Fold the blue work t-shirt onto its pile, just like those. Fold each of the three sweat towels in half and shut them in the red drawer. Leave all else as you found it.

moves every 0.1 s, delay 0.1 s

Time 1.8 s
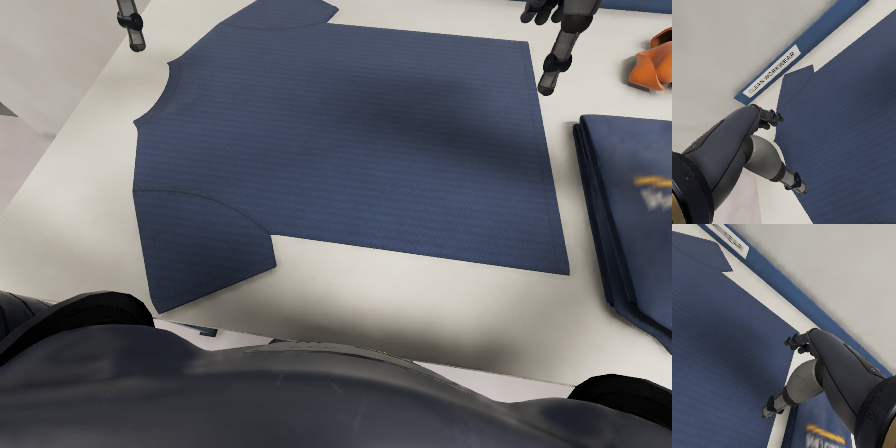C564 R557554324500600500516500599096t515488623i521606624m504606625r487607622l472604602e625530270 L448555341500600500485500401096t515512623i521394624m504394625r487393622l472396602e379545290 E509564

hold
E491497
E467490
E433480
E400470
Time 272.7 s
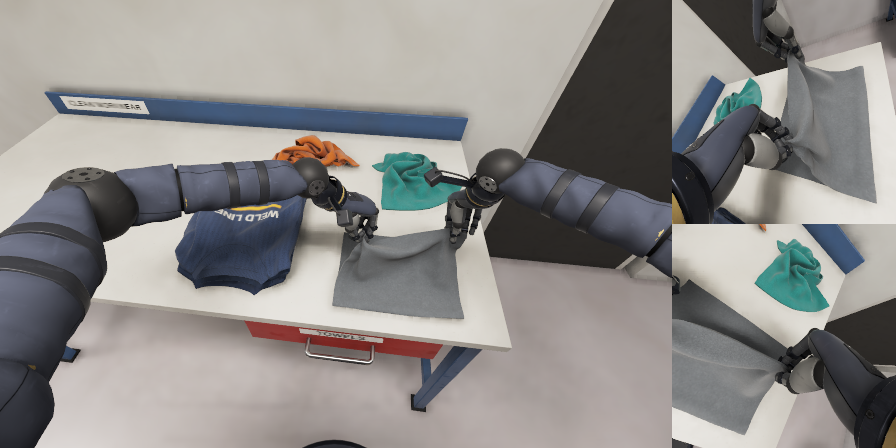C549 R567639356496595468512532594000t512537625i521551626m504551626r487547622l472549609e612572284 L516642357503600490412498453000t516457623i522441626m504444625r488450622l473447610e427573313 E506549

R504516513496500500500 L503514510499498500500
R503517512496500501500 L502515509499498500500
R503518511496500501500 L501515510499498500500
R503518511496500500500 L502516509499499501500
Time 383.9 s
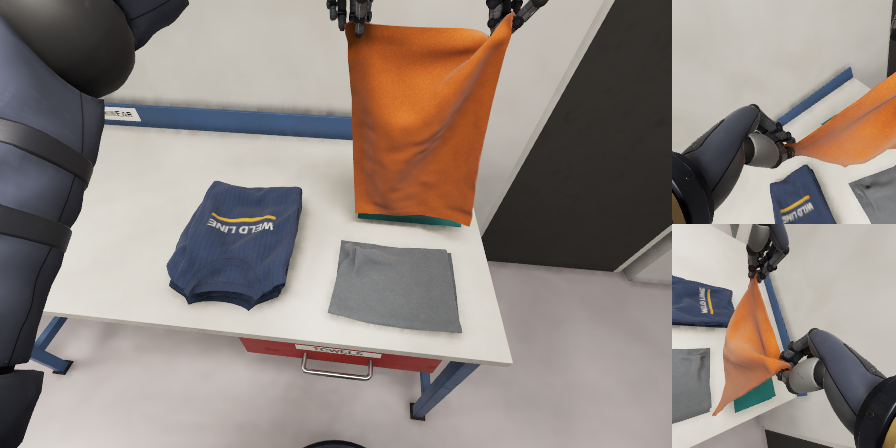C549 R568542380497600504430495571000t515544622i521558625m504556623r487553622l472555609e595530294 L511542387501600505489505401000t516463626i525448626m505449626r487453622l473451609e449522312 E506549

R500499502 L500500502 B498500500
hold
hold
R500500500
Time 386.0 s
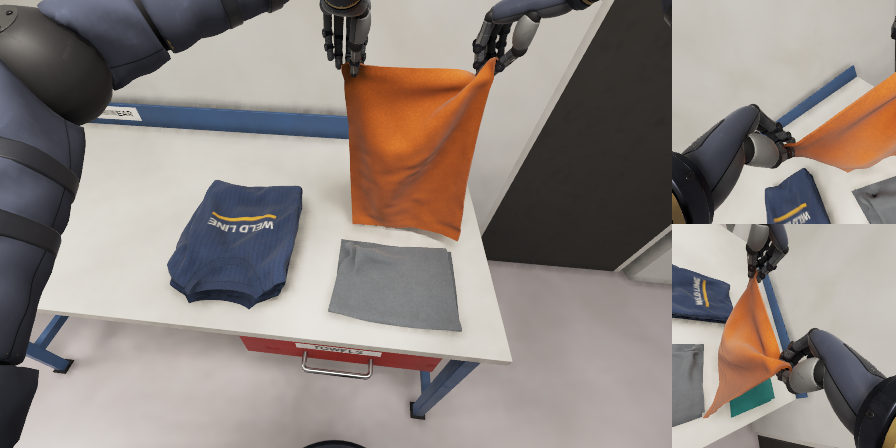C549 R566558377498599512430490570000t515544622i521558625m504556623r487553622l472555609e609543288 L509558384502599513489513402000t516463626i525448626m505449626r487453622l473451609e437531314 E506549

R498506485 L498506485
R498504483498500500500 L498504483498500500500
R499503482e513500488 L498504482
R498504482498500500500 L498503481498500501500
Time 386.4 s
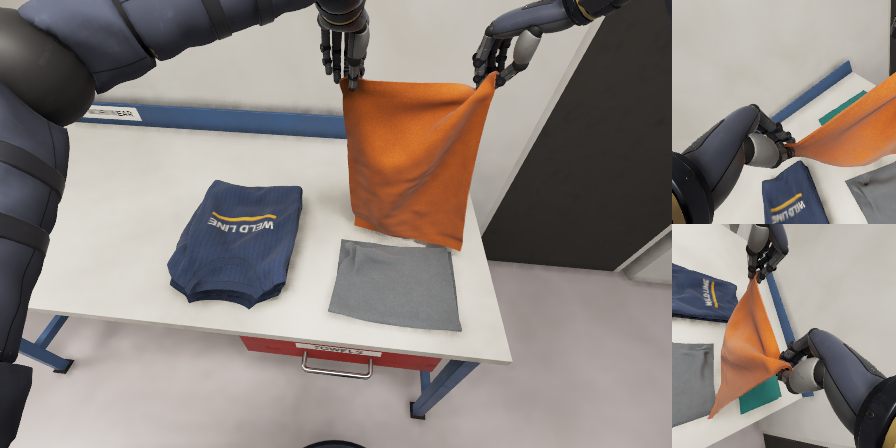C549 R566560371497600509429491570000t515544622i521558625m504556623r487553622l472555609e614545284 L509561377502599511489511401000t516463626i525448626m505449626r487453622l473451609e433530313 E506549

R498504481 L498503481
R498504481498500501500 L498503482498500500500
R498505483498500501500 L498505483
R498506484498500500500 L498506484498500500500
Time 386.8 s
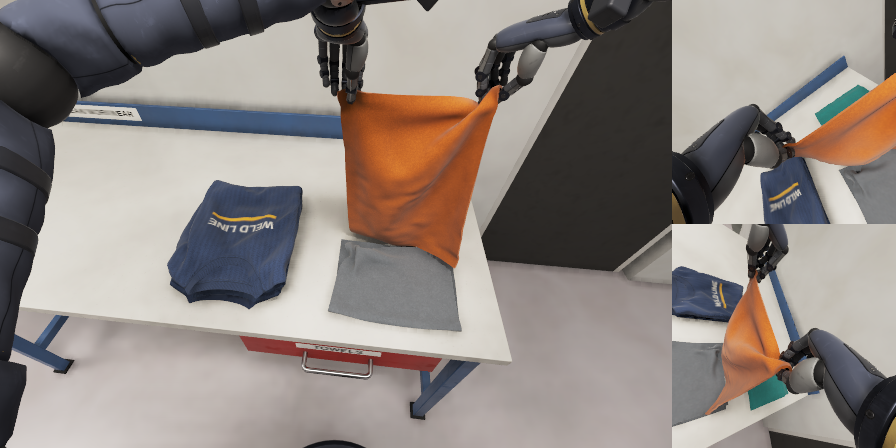C549 R565563363496600507429492570000t515544622i521558625m504556623r487553622l472555609e619547279 L508562369501600509489509401000t516463626i525448626m505449626r487453622l473451609e429531313 E506549

R498507485498500500500 L498508485
R498508485 L498509485
R498510486499500500500 L498510485499500500500
R499511486499500500500 L498510486498500501500e494499498
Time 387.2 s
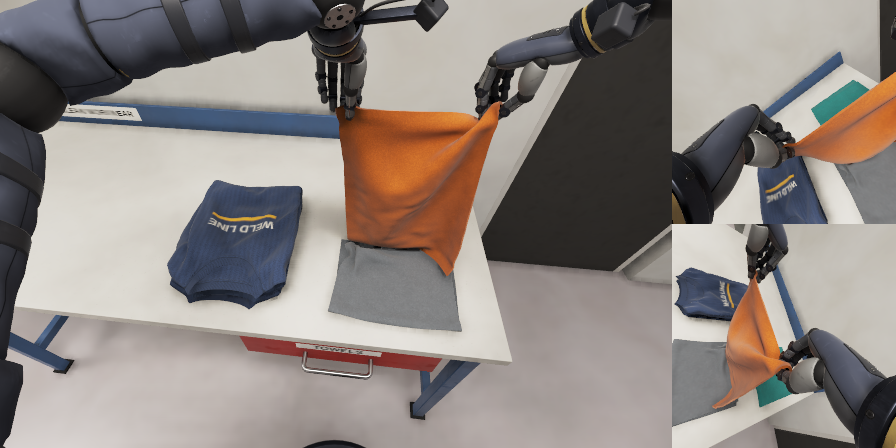C549 R564566357497600505429494571000t515544622i521558625m504556623r487553622l472555609e621548276 L507566363501600507489507401000t516463626i525448626m505449626r487453622l473451609e427532312 E506549

R499511487 L499511488
R499510489499500500500 L499510489499500500500
R499508492498500500500 L499509492
R499505495 L499505495499500500500
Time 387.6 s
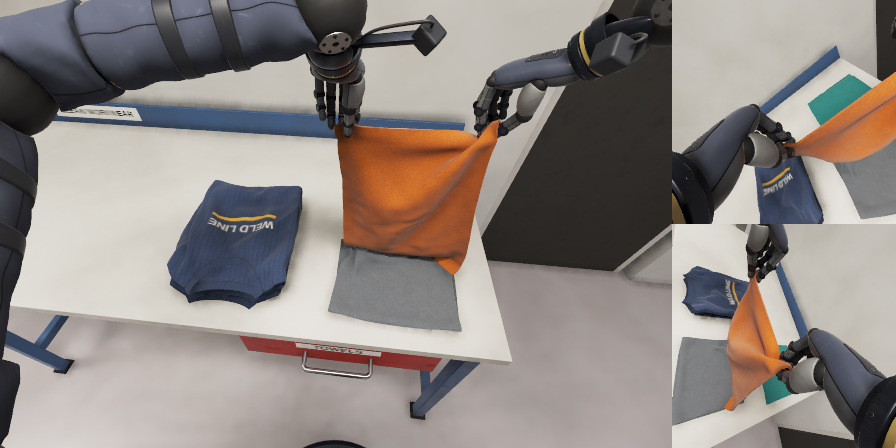C549 R564570352497600504430495571000t515544622i521558625m504556623r487553622l472555609e624551273 L506570358501600506489506401000t516463626i525448626m505449626r487453622l473451609e425532312 E506549

R499502497 L499503497
hold
R500500500
R500500500 L500499500
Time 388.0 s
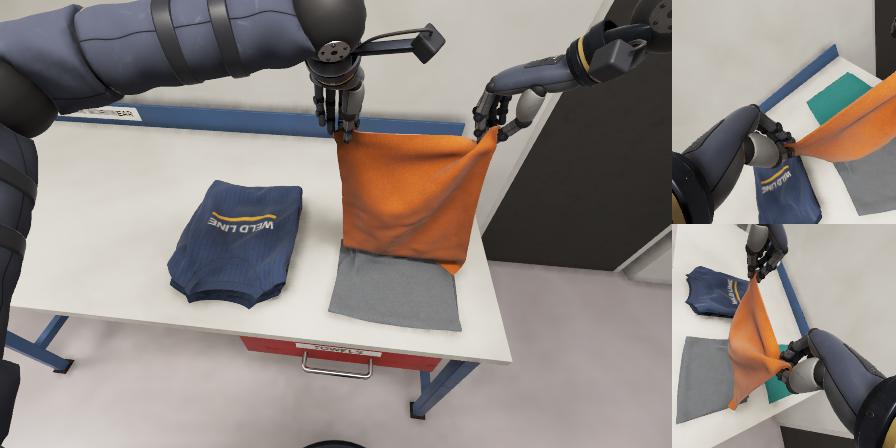C549 R564571351497600503430495571000t515544622i521558625m504556623r487553622l472555609e625551272 L506571357500600505489505401000t516463626i525448626m505449626r487453622l473451609e424533312 E506549

hold
R500499500 L500499500
R500496500 L500496500
R500492499 L500492499
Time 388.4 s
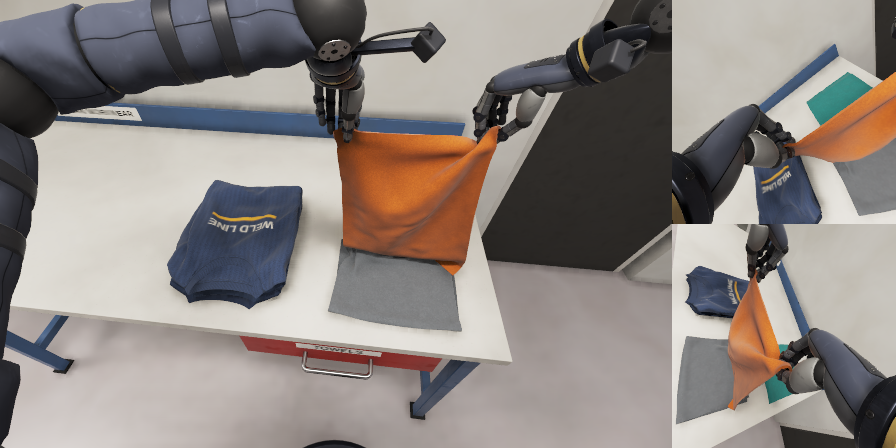C549 R564571351497600503430495571000t515544622i521558625m504556623r487553622l472555609e625551272 L506571357500600505489505401000t516463626i525448626m505449626r487453622l473451609e424533312 E506549

R499487498 L500487498
R499484497e500491499 L500484497
R499484495 L499484495
R500487493500499500500 L499487493
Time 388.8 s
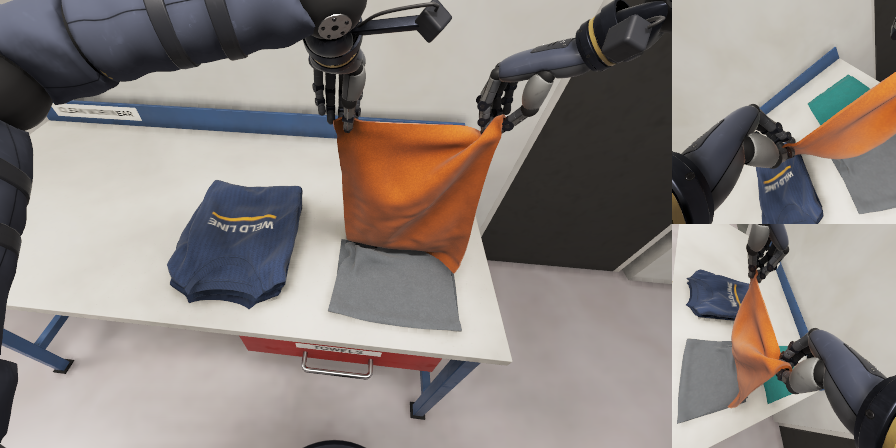C549 R563565349497600503430495571000t515544622i521558625m504556623r487553622l472555609e625548272 L506565356500600505489505401000t516463626i525448626m505449626r487453622l473451609e425530311 E506549

R499491492 L499490492
R499493491 L499493490
R498495487 L499495487
R498496483 L498496484
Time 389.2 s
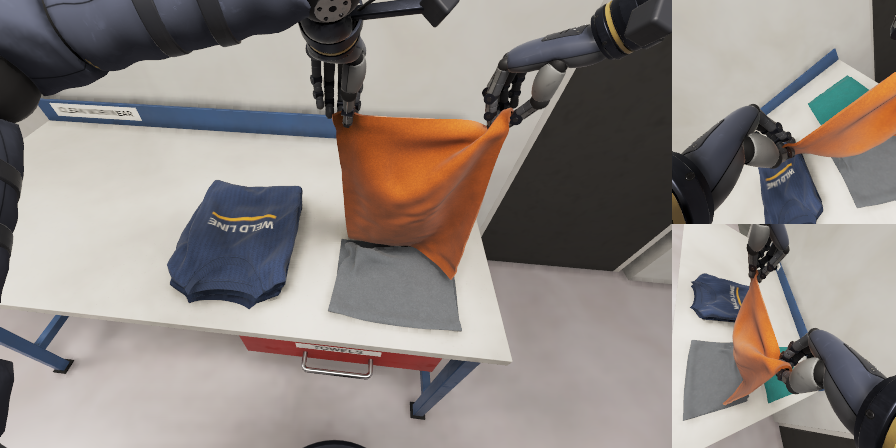C549 R563562345497600504429495570000t515544622i521558625m504556623r487553622l472555609e626547270 L506561352501600505489505401000t516463626i525448626m505449626r487453622l473451609e424528310 E506549

R498497481 L497497481
R498498481 L497498481e494494496
R498499482 L498499482500501500500
R498499483 L498499483
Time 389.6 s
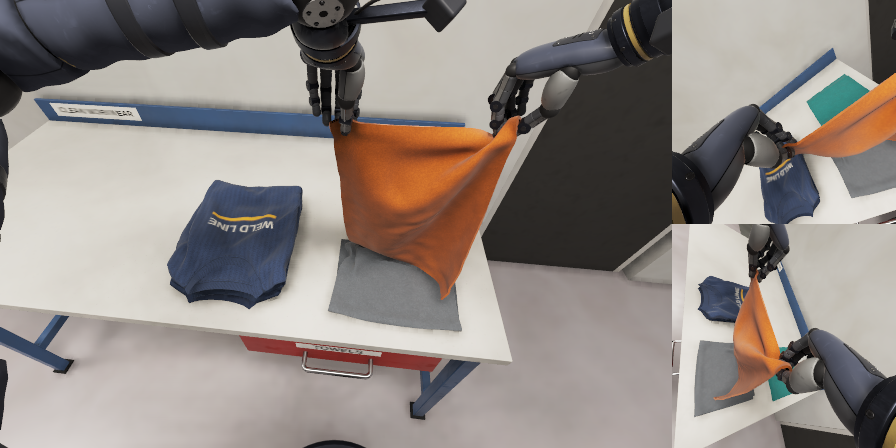C549 R562561337497600504429495570000t515544622i521558625m504556623r487553622l472555609e629547266 L505560344501600505488505401000t516463626i525448626m505449626r487453622l473451609e421526309 E506549

R498500483 L498500483
R498500483 L498500484
R498500483 L498500483
R498501484 L498501483
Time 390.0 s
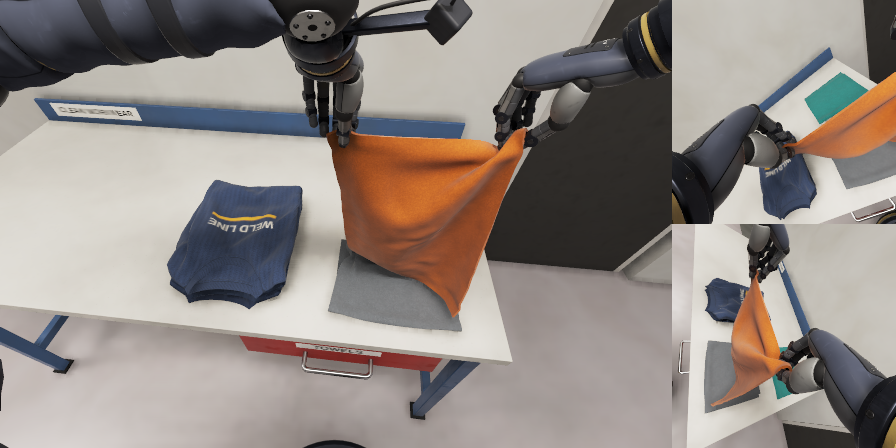C549 R561561330497600504429495570000t515544622i521558625m504556623r487553622l472555609e631547261 L504560336501600505488505401000t516463626i525448626m505449626r487453622l473451609e420525308 E506549

R498502485 L499502484
R499502487 L499502487
R499501490 L499501491
R499500494e503498494 L499501494
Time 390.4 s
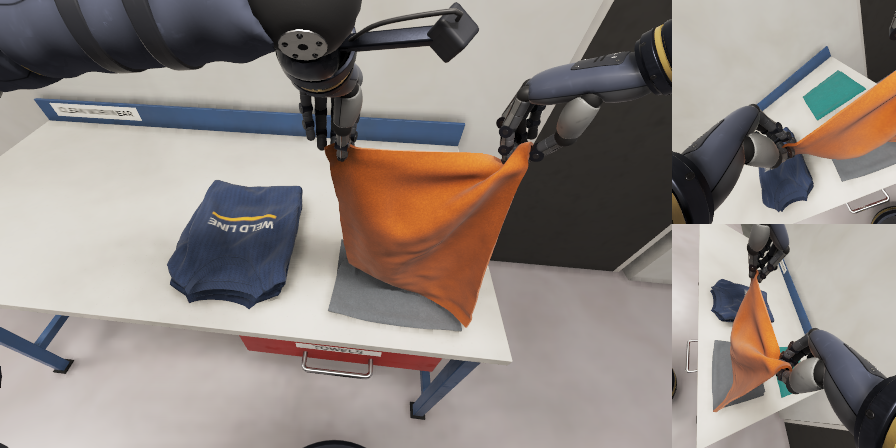C549 R560561324497600504429495570000t515544622i521558625m504556623r487553622l472555609e633548258 L503561331501600505488505401000t516463626i525448626m505449626r487453622l473451609e420525308 E506549

R499500497e502497496
hold
hold
L500500500
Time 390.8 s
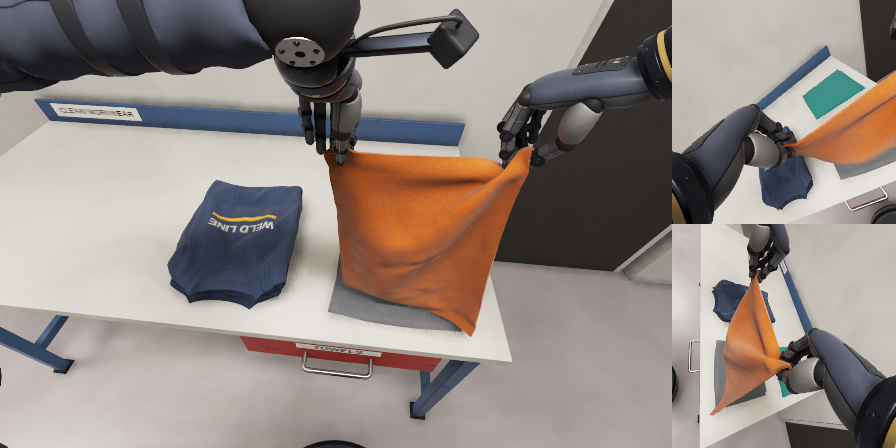C549 R560562323497600503429495570000t515544622i521558625m504556623r487553622l472555609e633547257 L503562330501600505488505401000t516463626i525448626m505449626r487453622l473451609e420525308 E506549

hold
hold
hold
hold
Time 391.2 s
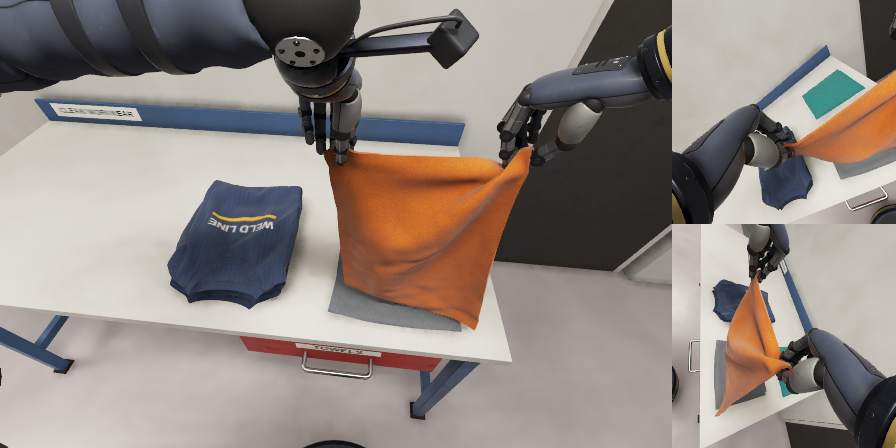C549 R560562323497600503429495570000t515544622i521558625m504556623r487553622l472555609e633547257 L503562330501600505488505401000t516463626i525448626m505449626r487453622l473451609e420525308 E506549

hold
hold
hold
hold
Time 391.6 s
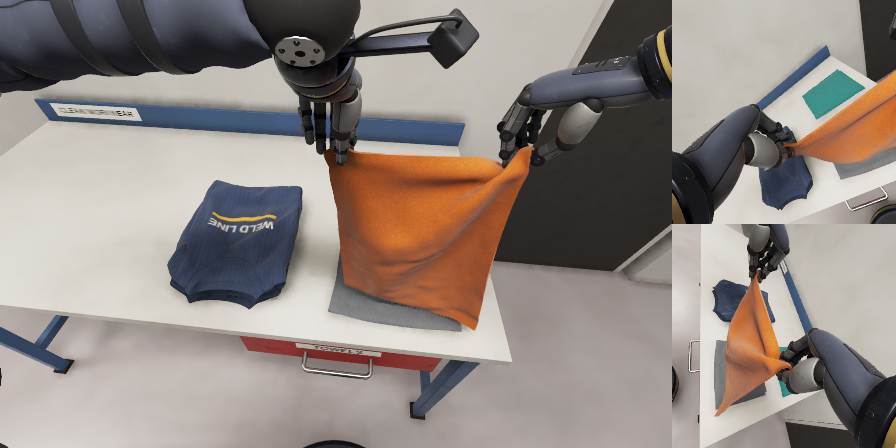C549 R560562323497600503429495570000t515544622i521558625m504556623r487553622l472555609e633547257 L503562330501600505488505401000t516463626i525448626m505449626r487453622l473451609e420525308 E506549

hold
hold
hold
hold
hold
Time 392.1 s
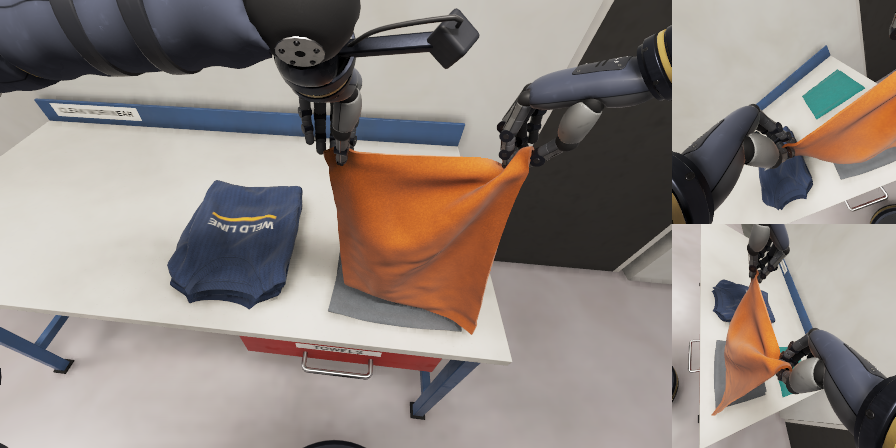C549 R560562323497600503429495570000t515544622i521558625m504556623r487553622l472555609e633547257 L503562330501600505488505401000t516463626i525448626m505449626r487453622l473451609e420525308 E506549

hold
hold
hold
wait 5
R500496501501498500500 L500495500
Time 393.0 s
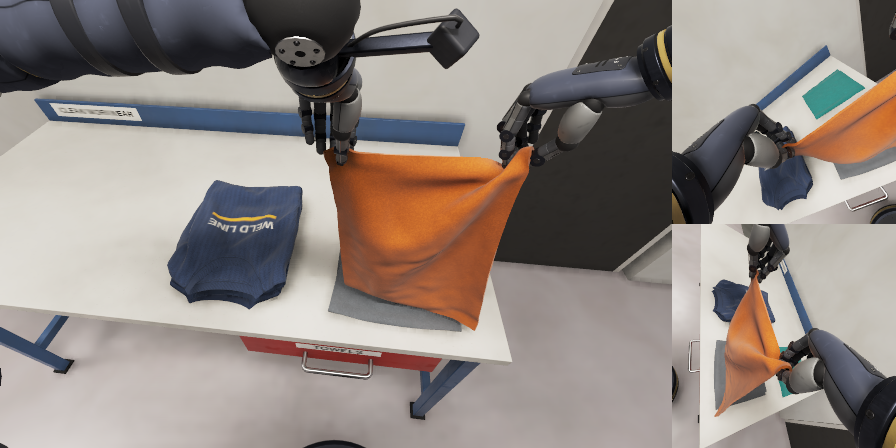C549 R560562323497600503429495570000t515544622i521558625m504556623r487553622l472555609e633547257 L503562330501600505488505401000t516463626i525448626m505449626r487453622l473451609e420525308 E506549

R501491502501496500500 L500489502
R502485504500492500500 L500482504
R502481506499489500500 L501477506500499500500
R502482510500487500500 L501477510
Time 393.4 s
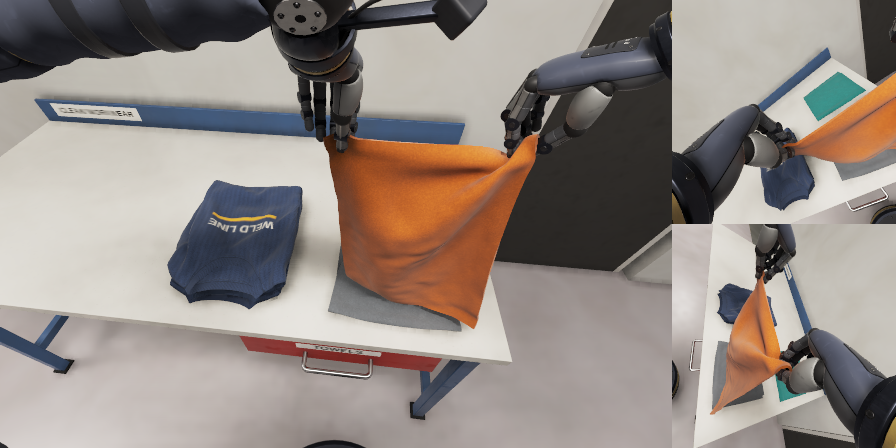C549 R561556325496600503421495562000t516544622i521558625m504556623r487553622l472555609e632546260 L504555332501600505489505401000t516463626i525448626m505449626r487453622l473451609e421522307 E506549

R502485513500486500500 L501481513e503490496
R502490516501487500500 L501487516
R502493519503488499500 L501491519
R502496523503488499500 L502494523
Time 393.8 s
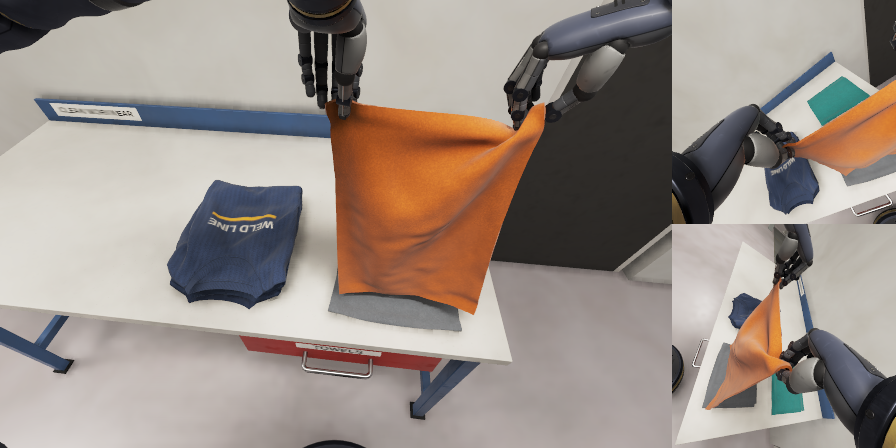C549 R562551332496600505411494545000t516544622i521558625m504556623r487553622l472555609e627545268 L504548339501600505489505401000t516463626i525448626m505449626r487453622l473451609e422520307 E506549

R502497526503489499500 L503495526
R503498528503489499500e485495519 L503496529
R504498529503489499500 L503496530
R503498529504489499500 L504497530
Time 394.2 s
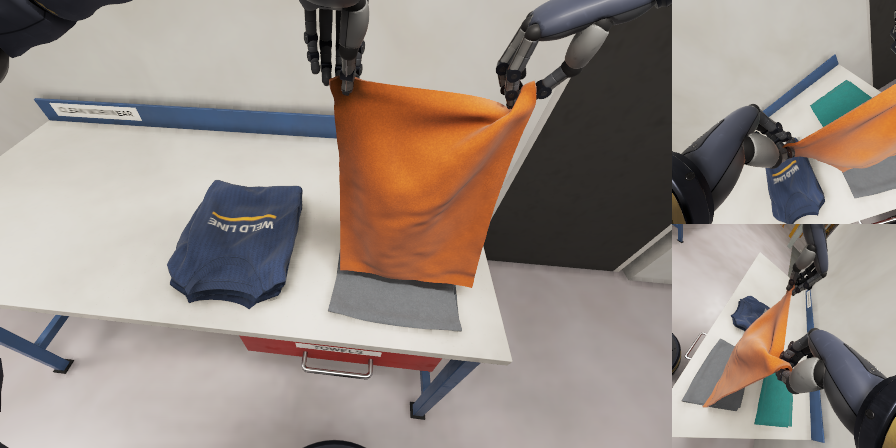C549 R563550344496600508404494528000t516544622i521558625m504555623r487553622l472555609e620543277 L506546351500600504489505401000t516463626i525448626m505449626r487453622l473451609e426521308 E506549

R503499528504489499500 L503498529
R503500527505491498500 L503499527
R503500526506493498500 L502500527
R503501526506494498500 L502501526
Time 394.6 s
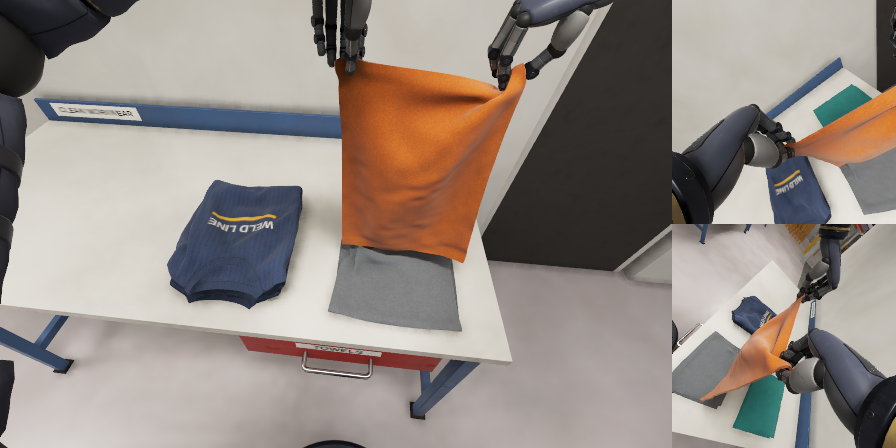C549 R565550357496599514401494514000t516544622i521558625m504555623r487553622l472555609e612542285 L507546363501600504489504401000t516463626i525448626m505449626r487453622l473451609e431522310 E506549

R503502525506494498500 L503501526e512500502
R503503525507494497500 L503502526
R503503525507494497500 L503502526
R502504524506495498500 L503503525
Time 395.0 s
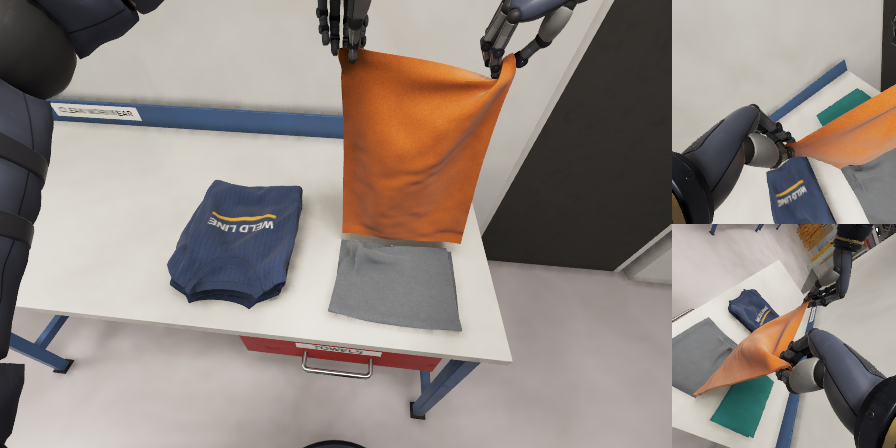C549 R566551368498597523400496504000t516544622i521558625m504555623r487553622l472555609e603540292 L508547375501600504489504401000t516463626i525448626m505449626r487453622l473451609e437523312 E506549

R502504522505495498500 L502503523
R502504517504496498500 L501503517
R501502510503498499500 L501502510
R501500504 L500500504
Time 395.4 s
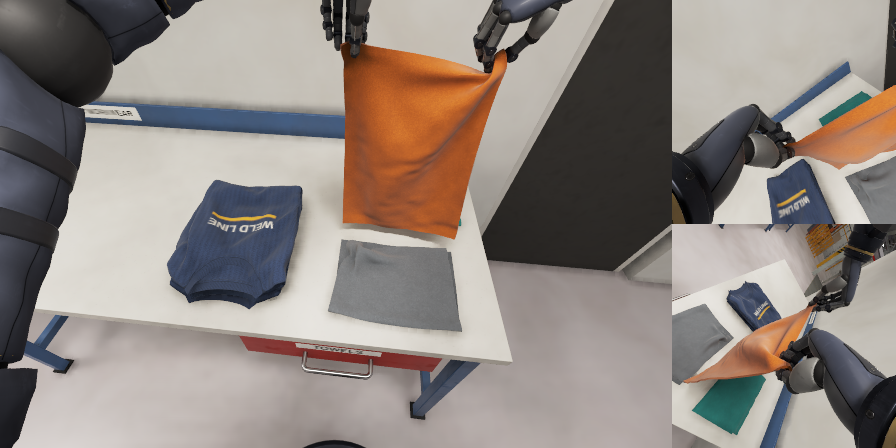C549 R567553376498596528400498499000t516544622i521558625m504555623r487553622l472555609e596538295 L509548382501600505489505401000t516463626i525448626m505449626r487453622l473451609e442525312 E506549

hold
hold
R500500499
hold
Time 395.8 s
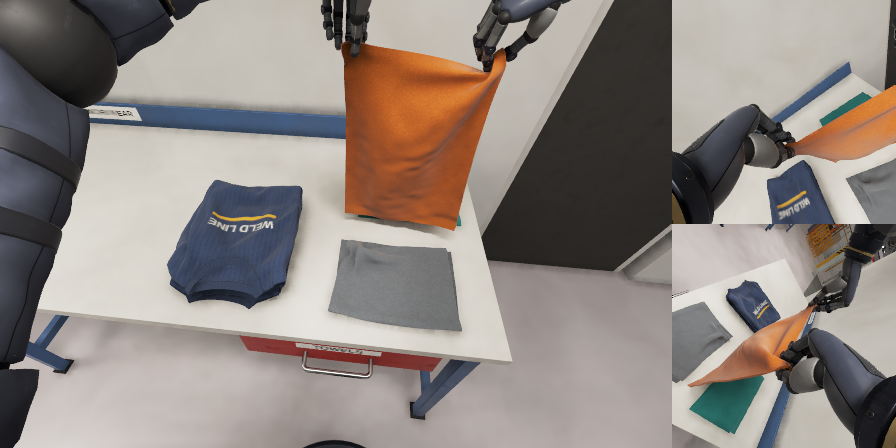C549 R567552377498596529400498498000t516544622i521558625m504555623r487553622l472555609e595537296 L509548383501600505489505401000t516463626i525448626m505449626r487453622l473451609e442525313 E506549

hold
hold
R500502501501499500500 L500502501
R500505503 L500505503
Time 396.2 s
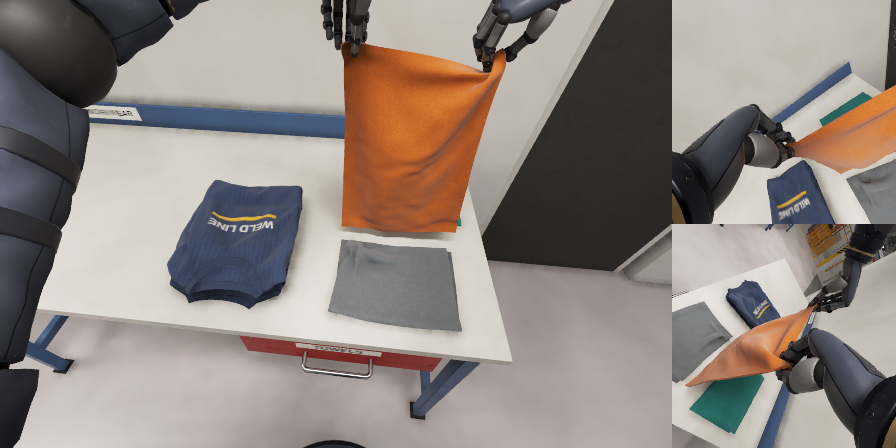C549 R567553377498595530400498498000t516544622i521558625m504555623r487553622l472555609e595538296 L509548383501600505489505401000t516463626i525448626m505449626r487453622l473451609e442525313 E506549

R500509505501500499500 L501509505
R501512506501500499500 L501511506
R501514504502500499500 L500512504
R500514500e510507498 L500513501
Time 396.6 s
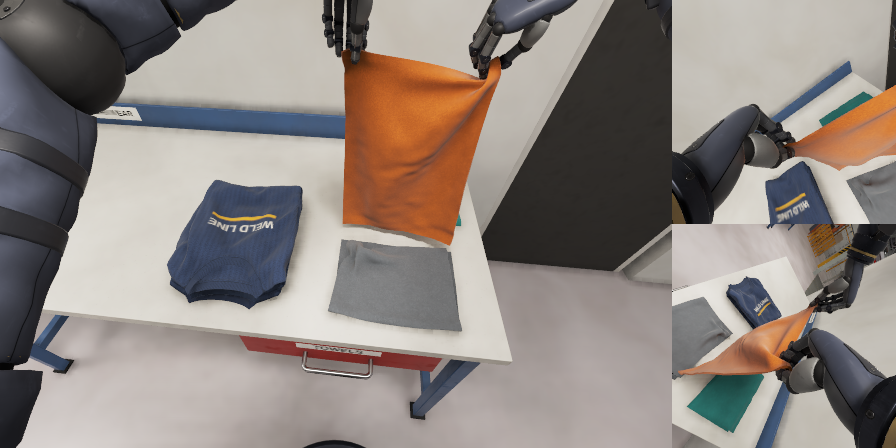C549 R567558379499595531400499498000t516544622i521558625m504555623r487553622l472555609e596540296 L510553385501600505489505401000t516463626i525448626m505449626r487453622l473451609e443528313 E506549

R500512496499499500500 L499513497
R499512493497499500500 L499512493
R498511490497500500500 L498510490
R498508488496500501500 L498508487
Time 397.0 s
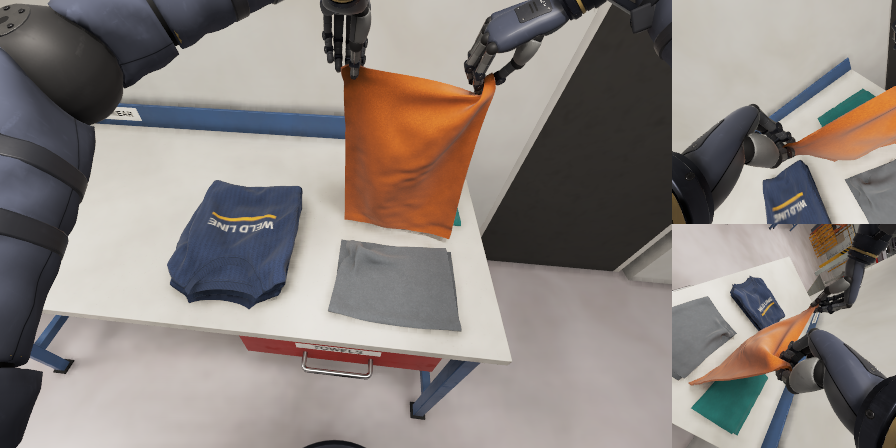C549 R567564376499596529400500497000t516544622i521558625m504555623r487553622l472555609e599544294 L509558383501600505489505401000t516463626i525448626m505449626r487453622l473451609e439531314 E506549

R499505487495500501500 L498505485e488498498
R499503486495500500500 L498503485
R498502484495500500500 L498502484
R498502484495500501500 L498503484
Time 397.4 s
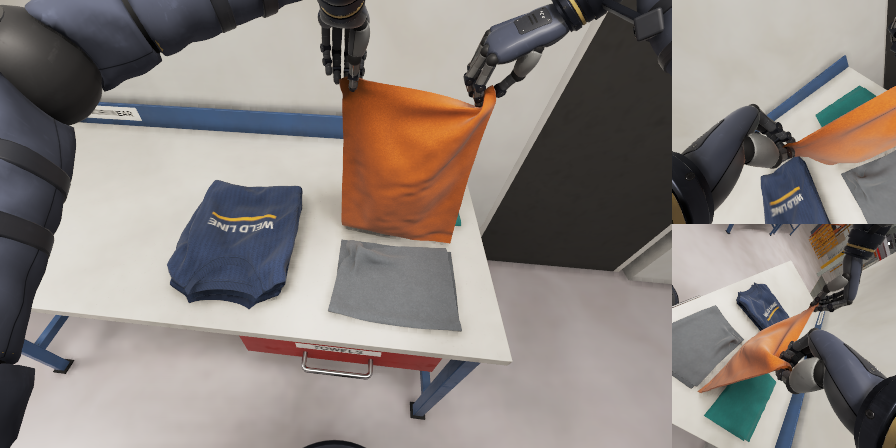C549 R566565370498598522400499497000t516544622i521558625m504555623r487553622l472555609e603546292 L509560377501600505489505401000t516463626i525448626m505449626r487453622l473451609e434530314 E506549

R498502484495500501500 L498502484
R499502484495500501500 L498502484
R499502485495500501500 L498502484
R499503485496500500500 L498503484
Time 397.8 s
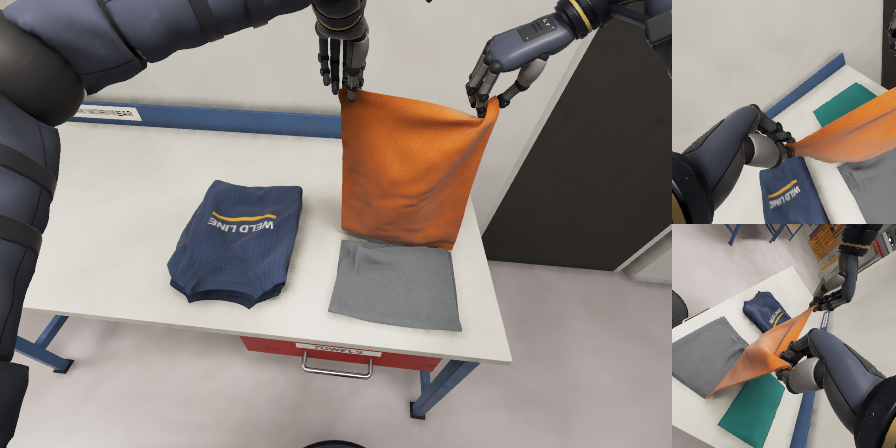C549 R565566364497599516400497498000t516544622i521558625m504555623r487553622l472555609e606548290 L508561371501600505489505401000t516463626i525448626m505449626r487453622l473451609e431530313 E506549

R498504486496500500500 L498504485
R498505487496501501500e509502493 L498505486
R499507487497502501500 L498507487
R499508487497501500500 L499508487
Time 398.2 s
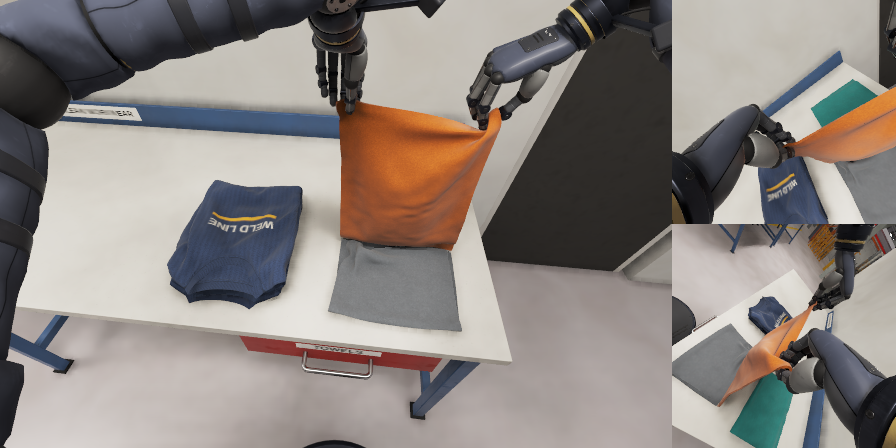C549 R565568358496599510400496499000t516544622i521558625m504555623r487553622l472555609e610550288 L507564364501600505489505401000t516463626i525448626m505449626r487453622l473451609e428531313 E506549

R499509488497501500500 L499509487
R499509489497502501500 L498510488e494500498
R498510489497502501500 L498510489
R499509490 L499508490
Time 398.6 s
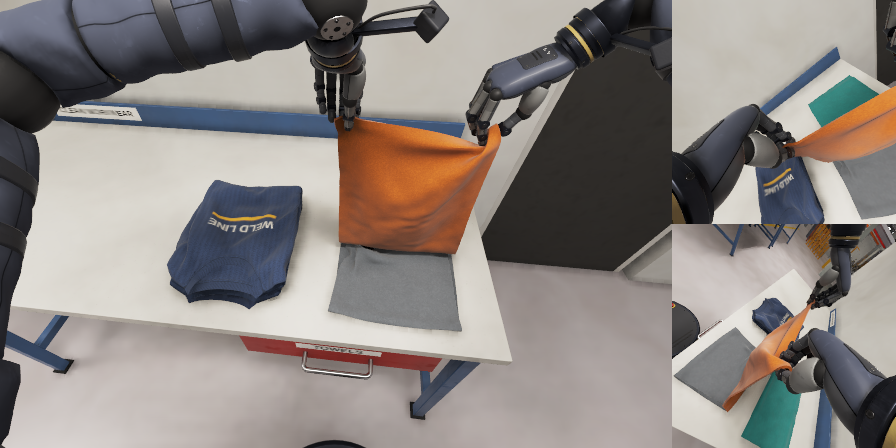C549 R564573352496600505400496502000t516544622i521558625m504555623r487553622l472555609e615553284 L506568358501600505489505401000t516463626i525448626m505449626r487453622l473451609e425531312 E506549

R500507492498501500500 L499507492
R499505495 L499505495
L499503498
hold
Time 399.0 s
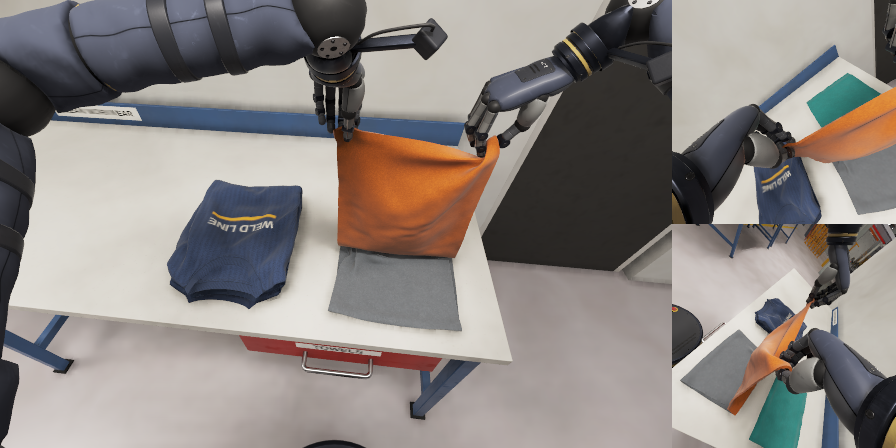C549 R564575350496600504400496503000t516544622i521558625m504555623r487553622l472555609e616555282 L506570356501600505489505401000t516463626i525448626m505449626r487453622l473451609e424533312 E506549

R500500500
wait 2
R500502497 L500501497
R500505495499501501500 L499504495
R499508492499502501500 L499507492
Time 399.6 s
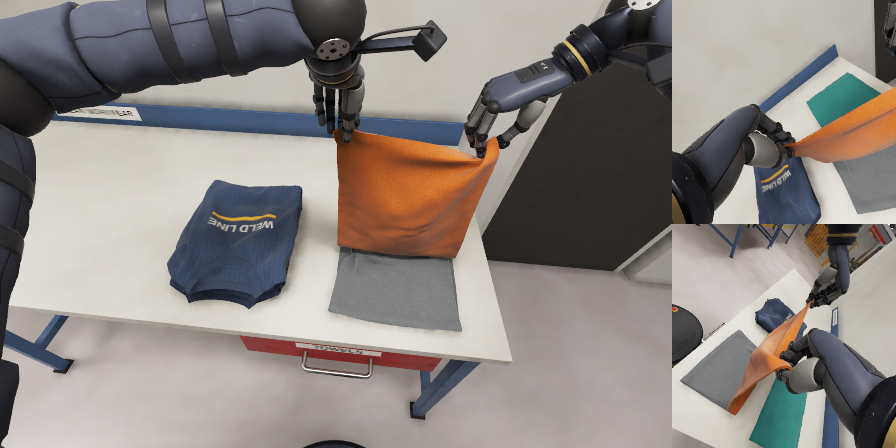C549 R564576349496600504400496503000t516544622i521558625m504555623r487553622l472555609e617555281 L506571355501600505489505401000t516463626i525448626m505449626r487453622l473451609e424533312 E506549

R499511489499503500500 L499510490
R499513487500504500500 L498512487
R499515486500504500500 L498513486
R499515486499504500500 L499513486
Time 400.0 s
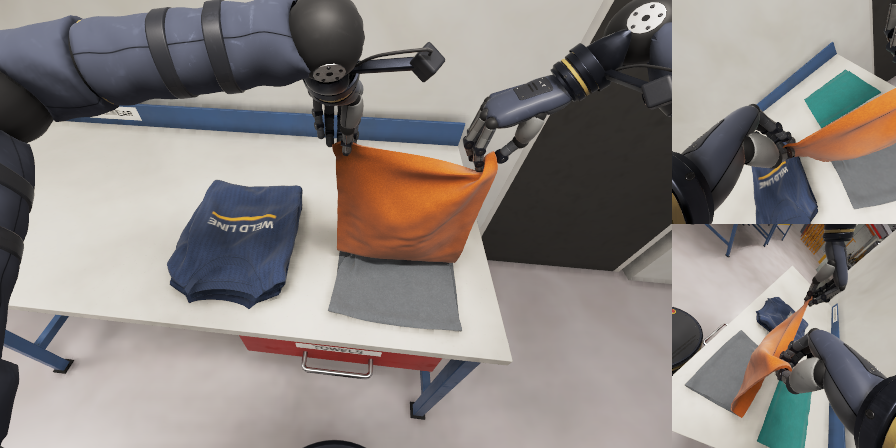C549 R563581344495600503400495508000t516544622i521558625m504555623r487553622l472555609e622559276 L505576351501600505489505401000t516463626i525448626m505449626r487453622l473451609e422535312 E506549

R499515486499504501500 L499513487
R498515487499504501500e510503486 L498513487
R499515487499503500500 L498513486
R499514486500503500500 L498513486
